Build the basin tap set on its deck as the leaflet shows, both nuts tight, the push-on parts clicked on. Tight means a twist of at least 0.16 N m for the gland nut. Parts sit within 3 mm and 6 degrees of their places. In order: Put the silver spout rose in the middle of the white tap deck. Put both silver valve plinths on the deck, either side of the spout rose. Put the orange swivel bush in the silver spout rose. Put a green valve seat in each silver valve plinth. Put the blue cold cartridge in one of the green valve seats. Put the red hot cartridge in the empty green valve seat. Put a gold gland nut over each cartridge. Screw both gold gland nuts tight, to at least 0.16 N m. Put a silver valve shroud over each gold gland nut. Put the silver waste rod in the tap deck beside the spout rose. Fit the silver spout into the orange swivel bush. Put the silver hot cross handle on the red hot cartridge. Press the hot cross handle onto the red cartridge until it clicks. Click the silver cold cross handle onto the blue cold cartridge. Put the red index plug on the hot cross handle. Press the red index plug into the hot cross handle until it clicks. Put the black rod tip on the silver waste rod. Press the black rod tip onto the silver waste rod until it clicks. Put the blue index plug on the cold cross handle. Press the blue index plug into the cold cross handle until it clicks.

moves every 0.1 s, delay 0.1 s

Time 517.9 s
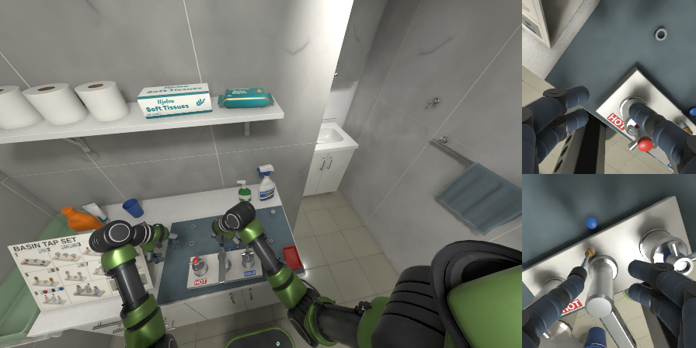C543 R467675332500600500598500479040t500468647i512525646m488524646e536658272 L410670322500600500569500572035t500527646i512474647m488474646e436660246

hold
Rt500504498
R501499499t500502499
Rt500501500
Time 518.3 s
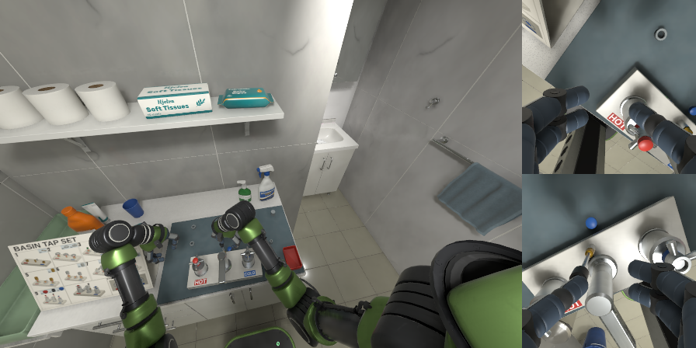C543 R467675332500600500598500479035t500473646i512525646m488524646e536658272 L410670322500600500569500572035t500527646i512474647m488474646e436660246

hold
hold
R499487502500496500500m500501500
R497477505499492500500
R493481513498486500500
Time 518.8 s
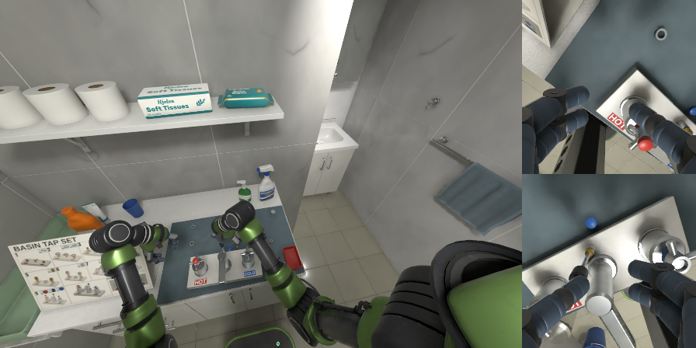C543 R467673333500600500598500481034t500474646i512525646m488525646e534657274 L410670322500600500569500572035t500527646i512474647m488474646e436660246

R490498519496481499500
R489522522496478499500
R489541522496477499500
R491555518496478499500
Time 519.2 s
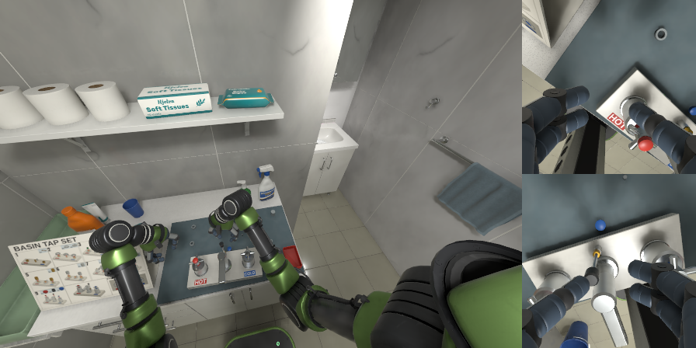C543 R464673339502600496600498501035t500474646i512525646m488525646e530654282 L410670322500600500569500572035t500527646i512474647m488474646e436660246

R493562514496479499500
R496566509497481499500
R497566506498483499500
R499558502499487499500
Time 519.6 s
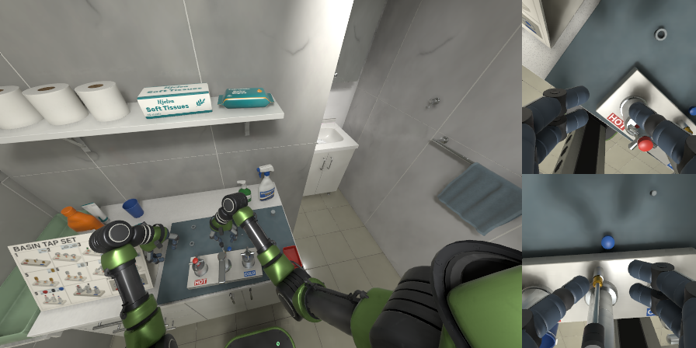C543 R461693343505600492597497524035t500474646i512525646m488525646e528652285 L410670322500600500569500572035t500527646i512474647m488474646e436660246

R500546501499490500500
R501529499
hold
R501504499
